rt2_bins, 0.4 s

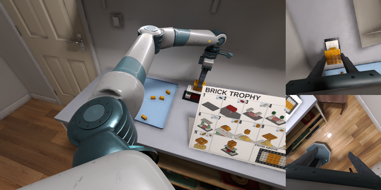R 441 -279 247, 0 0 -100, 0 -100 0, 128. L 660 540 132, 0 0 -100, -73 -69 0, 63. Base. Head 68 41. Camera 87 79 591, 28 70 -66, 93 -38 0

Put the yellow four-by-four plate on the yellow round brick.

0 128 128 128 128 128 128 0 128 127 128 128 128 128 150 128 128 128 128 128
